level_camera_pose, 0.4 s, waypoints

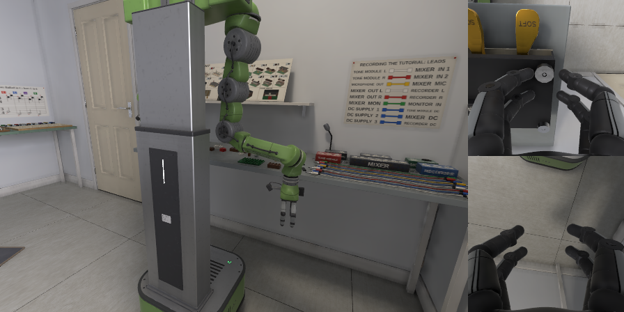R 223 447 781, 0 100 0, 23 0 97, 60, tips 18 -38 147, 18 38 147, -18 38 147, -18 -38 147. L -610 240 1556, 3 100 6, -89 0 45, 34, tips 18 25 147, 18 -25 147, -18 -25 146, -18 25 146. Base. Camera 1107, 1 24 97, 100 -2 0
R556612445500600500523500597060t500500500i500500500m500500500r500500500 L347560639503600506411500545034t500500500i500500500m500500500r500500500 B500500500

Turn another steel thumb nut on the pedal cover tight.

R556612445500600499523500597061 L344560639497600507409500458035
